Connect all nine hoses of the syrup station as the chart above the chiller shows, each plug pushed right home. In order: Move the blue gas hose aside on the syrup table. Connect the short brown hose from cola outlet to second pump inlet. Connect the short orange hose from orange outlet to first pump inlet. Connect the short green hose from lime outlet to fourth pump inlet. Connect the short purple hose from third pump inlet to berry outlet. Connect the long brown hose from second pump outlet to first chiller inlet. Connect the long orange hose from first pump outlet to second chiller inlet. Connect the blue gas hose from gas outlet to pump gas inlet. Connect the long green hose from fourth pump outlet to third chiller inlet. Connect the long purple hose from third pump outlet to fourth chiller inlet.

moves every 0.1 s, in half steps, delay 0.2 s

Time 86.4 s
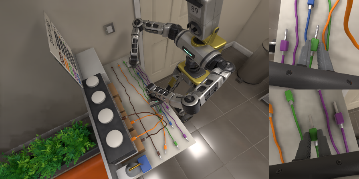C558 R467728460481587546593500538015e492650499 L522728342529586458407513465015e555654319

R499412456501482502500 L467414516499512502500e489432524
R493432448501472502500 L462428518499522504500e491438526
R487454441499464502500 L455444518497532505500e491454526
R484468440499462502500 L455458516498536507500
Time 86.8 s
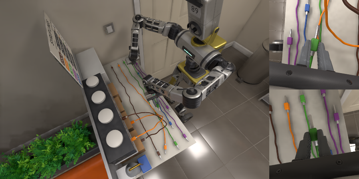C558 R468711453475587543588502547015e492644498 L517712345525586455405512471015e554644322

R484472440497462505500 L454464514498536509500
R485474442497462505500 L456470513500534508500
R485472442497462503500 L457478515500534506500
R484472440496462501500 L456484513500536508500
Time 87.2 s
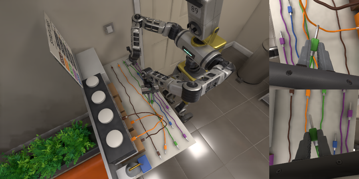C558 R464704440462586534571504570015e491640492 L507703348508586450400507497015e552636327

R484472440497462503500 L458492513500536508500
R484474440495462504500 L460500512502534508500
R484474440495462504500 L460508514502534508500
R485476442496462501500 L462516513502536508500
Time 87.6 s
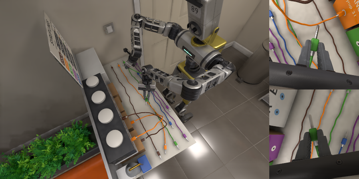C558 R461698427452586519548507587015e490637488 L498700351490586451403502523015e552635328

R486474439496462501500 L464524511504536507500
R486476439496462501500e499488484 L466530510504534507500
R484476440496462501500e500488485 L466536510504534507500
R484478440494462502500 L466540512504536507500
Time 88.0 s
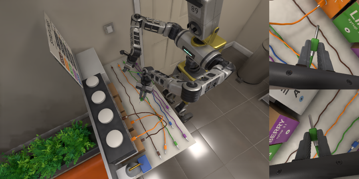C558 R457692412448585500518510598015e489635484 L488705354471586459414495551015e552638326

R486478439494464502500 L466544512506536507500
R486478439496462501500 L468546512506536505500
R485478438496462499500 L467544510506534505500
R483480438496462499500 L466544510506534507500
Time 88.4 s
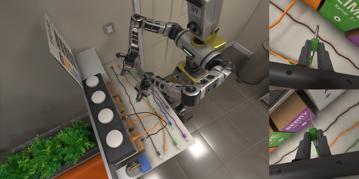C558 R454687399450585483490513599015e489634480 L481714357458586472431490572015e552644324

R482480439496462499500 L466544510506534507500
R476484440496466499500 L459544502506530505500
R466492443496472499500 L453540495505524503500
R458504456498484501500 L453530489502514501500
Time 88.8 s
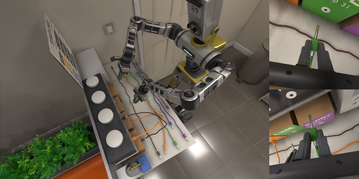C558 R450683386458585468463517592015e488635474 L473724359450585487451484586015e553652322

R458512473498494501500 L460520485e485516519
R475508487 L476508489
hold
hold
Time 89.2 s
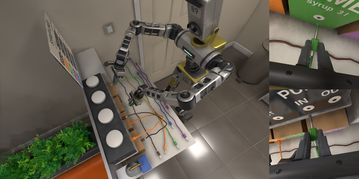C558 R442685379461584463456518588015e487638468 L465729356448585491456483588015e550656326

R501500502
hold
hold
hold
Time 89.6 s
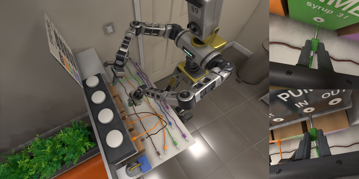C558 R442684379460584463457518588015e487638468 L465729356448585491456483588015e550656325

R495500497502500499500 L494500495502500499500
R489502493 L488502493
R484502490502500499500 L483502491501502498500
R481500491 L481500491
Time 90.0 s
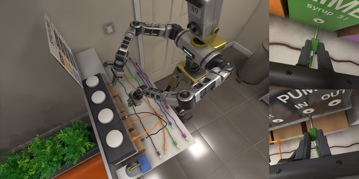C558 R441684379460584464457517588015e487638467 L464729355449585491456483588015e550656325

R479500492 L480500489500500500500
R480500489 L480500489499500502500
R481500491499500502500 L483502491
R481502491 L480502489499500504500
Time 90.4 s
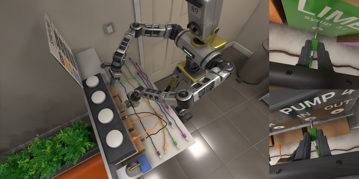C558 R437684376461585465457517588015e487639462 L460729353449586492457483589015e549658328

R481502491 L480502489
R481502491 L483500491
R476502490497500505500 L479502487
R476502489497500505500 L478502488
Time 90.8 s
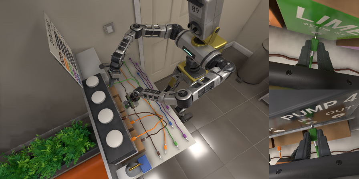C558 R436684376461585464456517588015e487640461 L458729352449585492457483589015e548659329

R473502487 L475502487
R471502486 L473502485
R476502490 L478502488
R479502492 L479502487
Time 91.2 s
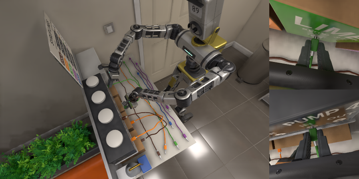C558 R433684374461585464456517588015e487641458 L456729351449586492457483589015e547660331

hold
hold
hold
R488502495 L490500495
R496500499 L497500497
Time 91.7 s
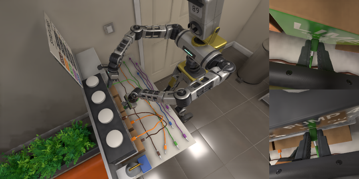C558 R433684374461585465456517588015e487641457 L455729351449586492457483589015e547661331

L498500499
R496500499499500502512 L498500499499500502512
R496500499 Le499490502
hold
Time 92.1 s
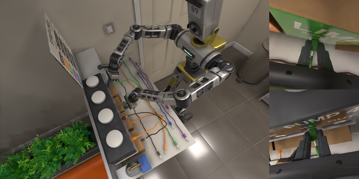C558 R433684374460584464456517588026e487640459 L455729351448585492457482589026e547660330

L500500500499500502500
hold
hold
R500500500
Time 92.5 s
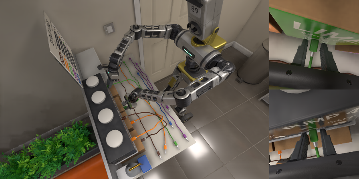C558 R433685374459584464456517588027e487640459 L455729351447585491457483589027e547659330

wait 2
R512474511 L515472502
R526452525500502500500 L535448504500498500500
R541450546501510502500 L557440508498490499500
R546472561502520501500e508468562 L569454508494480495500
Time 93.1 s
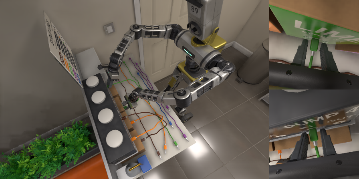C558 R434681376459584464456517588027e487637463 L457725351447584491457483589027e550655327

R540506571504528499500e509476558 L569478506494470493500
R536534573504536499500 L566500505492466494500
R535548573504538499500 L566512503492464494500
R535548573504538499500 L564512504493462492500e491490513
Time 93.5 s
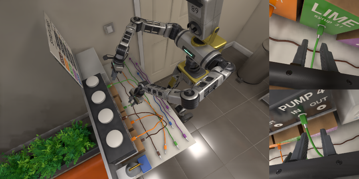C558 R443678389453584472471515595027e489633475 L471717353452585480443487581027e553647323

R535548573504538499500 L564512504493462492500e487492519
R535548573506538498500 L564512506493462492500e488498516
R535548573506538498500 L566512503495462491500e489504514
R534548571504538499500 L564512504495464489500e489506514
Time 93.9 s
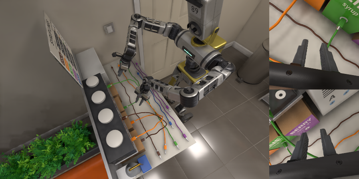C558 R450687403448584487496513599027e489634482 L484720353462586465424493565027e551646325

R534548571504538499500 L564512504495464489500e493504511
R536548573505538496500 L564510504497462490500
R536546573505538496500 L566510503497462490500
R534546571504538499500 L564510506497464489500
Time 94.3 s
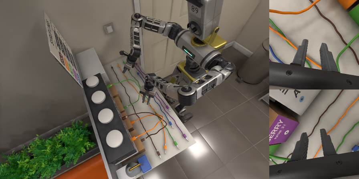C558 R458699421448585506528510596027e490638489 L499722354482586452408502538027e550647327

R535548573503538497500 L564512506498464488500
R535548573503538497500 L564510504499462490500
R536546573503536497500 L564510504499462490500e504510493
R536546571503536497500 L564510504501464489500e503510495
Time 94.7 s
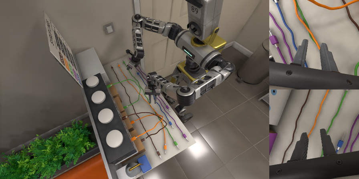C558 R466709437454586523554507584027e491642494 L514725355503586449401510511027e549651327

R536546573503538495500 L562510504501466489500
R534546571503538495500 L559510503501466489500
R533546569503536495500 L549508504502472493500
R532542565503534497500 L537506504503480495500
